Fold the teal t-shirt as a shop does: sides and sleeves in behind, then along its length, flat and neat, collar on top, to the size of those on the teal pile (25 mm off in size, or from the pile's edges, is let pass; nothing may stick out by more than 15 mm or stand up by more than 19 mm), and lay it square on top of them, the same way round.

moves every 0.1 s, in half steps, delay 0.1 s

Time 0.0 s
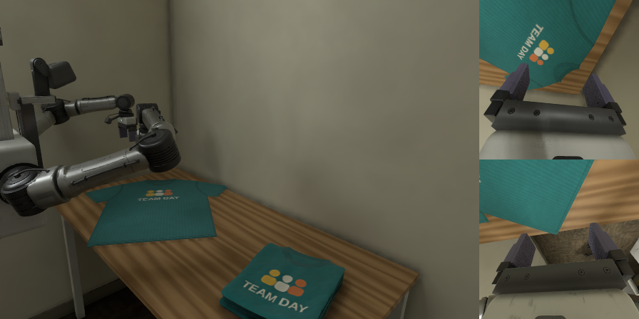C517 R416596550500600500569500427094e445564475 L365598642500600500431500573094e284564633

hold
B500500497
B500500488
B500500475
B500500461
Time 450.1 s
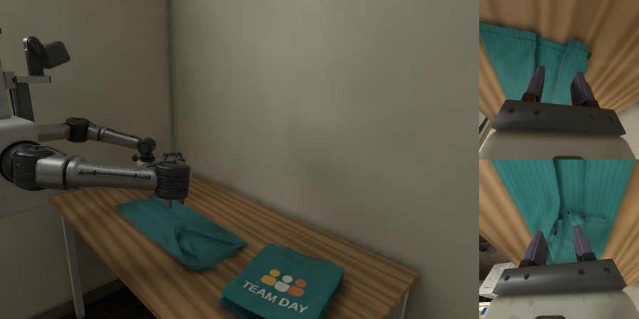C517 R438643551500600500573499569045e454585471 L392648625500600500572500569046e313583622

R500500500500500500514
R500500498500502500500 L500502502
R502500496500506500500 L500506504
R504500492500510500500 L502514508
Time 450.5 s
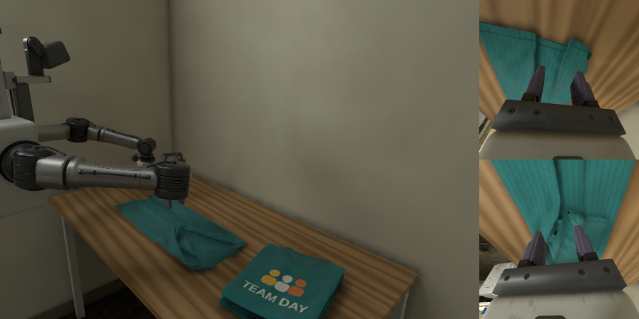C517 R438643551500600500574500567058e454585471 L393648625500600500572500569046e313583622

R507500490500514500500 L501520512
R507500484500520500500 L501524516
R509500482500524502500 L501528518
R511502479500528502500 L501532516
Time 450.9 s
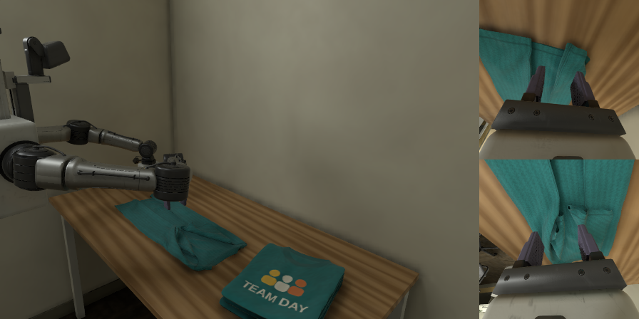C517 R440643547500600500584500555059e454585468 L393654629500600500572500569046e314587621

R511502477500530500500 L503536512
R511502477500532500500 L503536510
R511502477500532500500 L501538510
R511502477500532500500e501490474 L500540508
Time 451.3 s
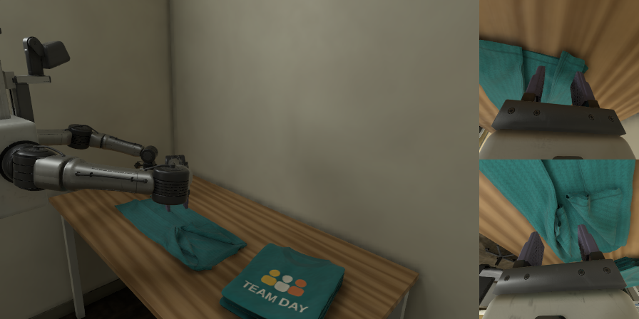C517 R442643542500600500594500534059e454586462 L393662631500600500572500569046e316592619

R511502477500532500500e499492476 L500542506e508522492
R513500477500530500500 L500540504
R511500477500530500500 L502532504
R511502477500532500500 L500526500
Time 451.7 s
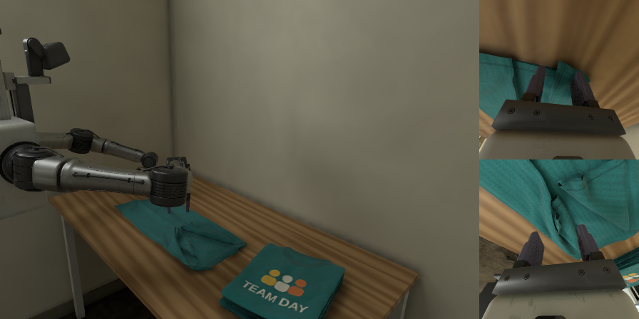C517 R445643538500600500599500514059e454585457 L393669632500600500572500569046e317596617

R511502477500532500500 L500516500
R511502477500532500500
R511500477500530500500 L500502500500500500496
R511500479500530500500 L502500502
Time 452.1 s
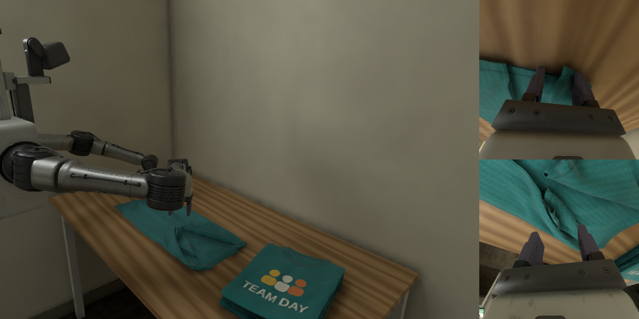C517 R447644532500600500599500488059e453585452 L393671632500600500572500569046e318598617

R511502481500526500500 L504502504
R509502482500522500500 L506502504
R507500486500518500500 L506500504
R502500492500512500500 L504500504
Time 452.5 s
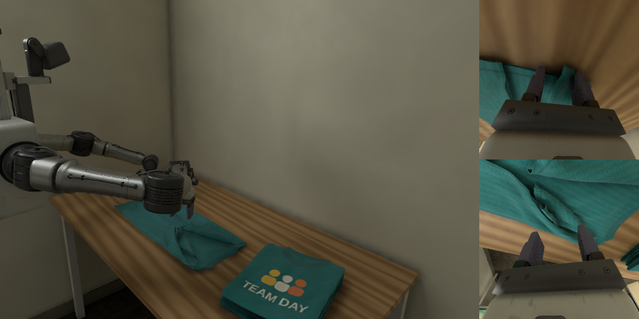C517 R449644529500600500597500474059e453585448 L394671633500600500572500569046e319598616

R502502496500506500500 L504502506
L506502506
R502500498 L506502504500500500496
L504500504
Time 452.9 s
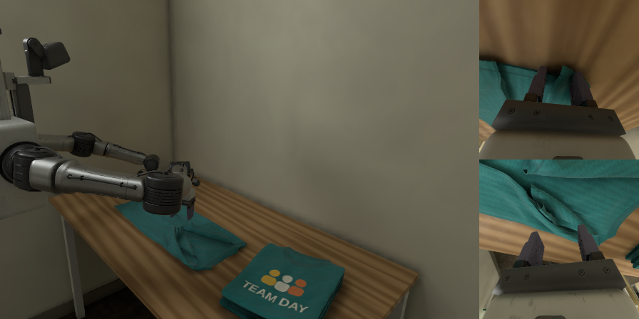C517 R449644528500600500596500472059e453585448 L396671634500600500572500569038e320598615

L504500504500500500496
L506500504
L506502504500500502496
L506502504
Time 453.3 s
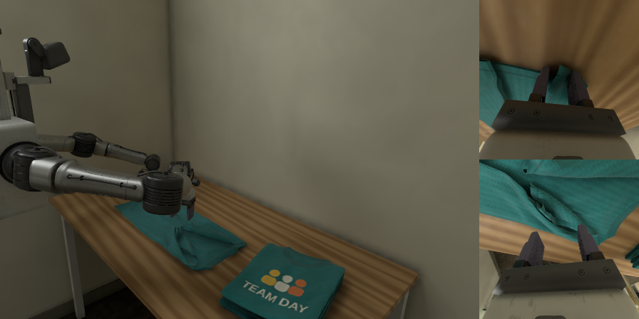C517 R449644528500600500596500472059e453585448 L397671635500600500572500569030e322599613

L504502504500500500496
L502500504
L500500502500500500496
hold
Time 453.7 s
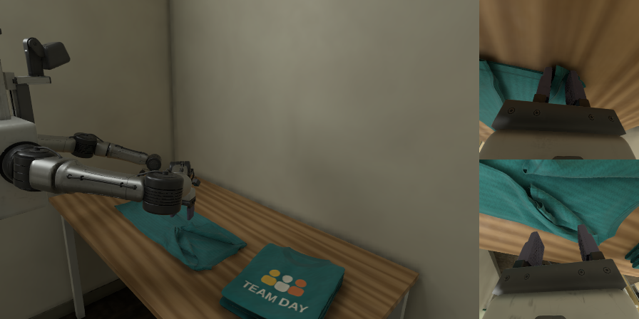C517 R449644528500600500596500472059e453585448 L397671635500600500573500569022e323599613

L500502500500500500496
hold
R498500500 L500502498500500500496
hold
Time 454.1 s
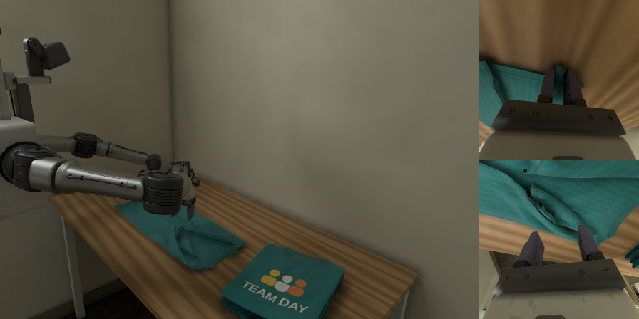C517 R449644528500600501596500472059e453585448 L397671635500600500573500569015e323599613

L500500500500500500496
hold
L498502500500500500497
hold
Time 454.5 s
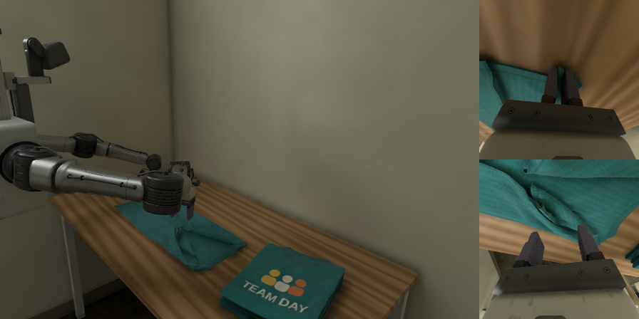C517 R449644528500600500596500472059e453585448 L397671635500600500573500569007e323599613

L498502498500500500497
hold
hold
L500502500
R500500500500500500496
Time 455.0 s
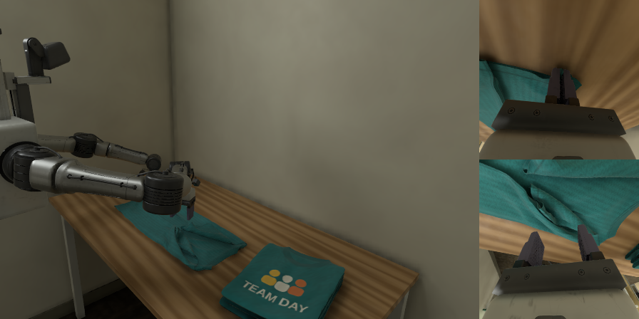C517 R449644528500600500596500472059e453585448 L397671635500600500573500569004e323599613

R500500500500498500500 L500498500500500500505
R500502502500496500500 L500494500
R498504504500490500500 L500488502
R498506508500484500496 L502482502
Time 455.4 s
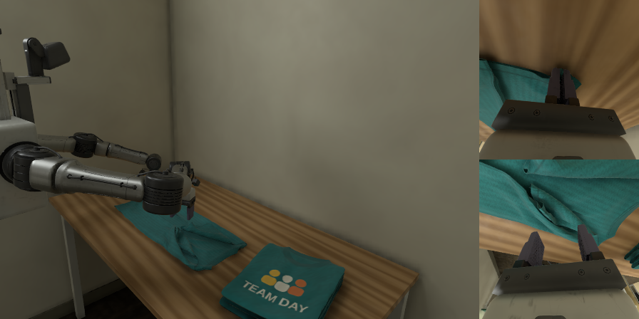C517 R449644529500600501596500474055e453585448 L397670635500600500573500569004e323598613

R495506510500476500496 L502478502
R495508514500472500496 L500480500
R495510514500468500496 L498482498
R495510514498466500496e503498518 L496482496
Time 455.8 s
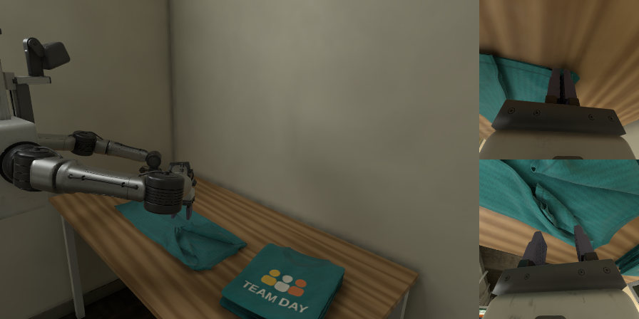C517 R448646531500600501600500495047e453586451 L397666635500600500573500569004e321596614

R495510514498466500500e503496518 L496484494502500498500
R495508516500466500500 L492488492506500494500e477480519
R493510516500466500500 L491490490509500490500
R493510516500466500500 L489490487509500488500
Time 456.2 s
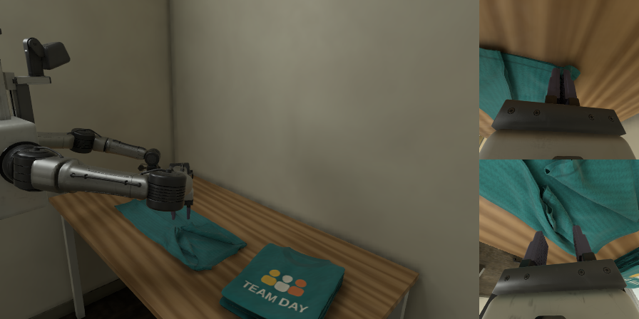C517 R447648534500600500599500517045e454586455 L396663634503600503572495569004e317592618

R493510516500466500500 L491492490506500492500
R495510514500466500500 L494494494506500494500
R497510514500466500500
R495510514500466500500
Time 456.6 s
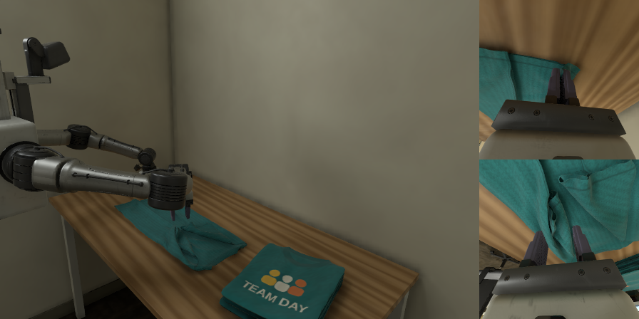C517 R446650537500600500591500541045e454587458 L395661632509599508572488568004e313591621

R493510514500466500500 L500500500
R495508514500468500500
R497506512500474500500
R497506510500480500500
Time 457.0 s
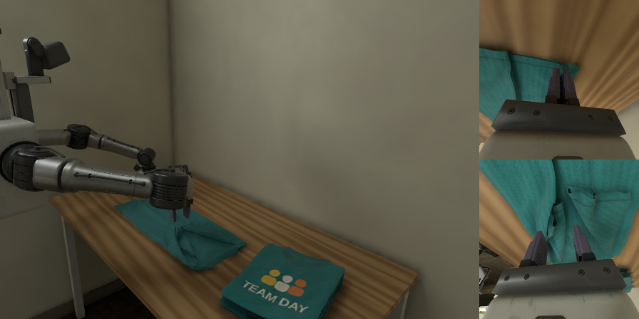C517 R445652540500600500578500563045e454588461 L395661632509599508572488568004e313591621

R498506506500486500500
R498504504500490500500
hold
hold
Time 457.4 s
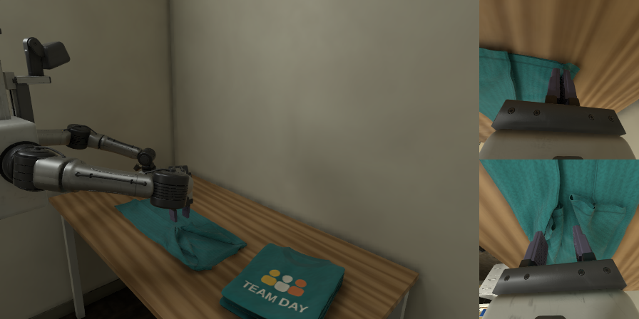C517 R445653541500600500573500569045e454588462 L395662632509599508572488568004e313591621

hold
R502502496502502500497 L498500498
R504504494 L494502496502500498500
R507508490500504500500 L490504491504500496500
R509514486500506498500 L489506487504500494500
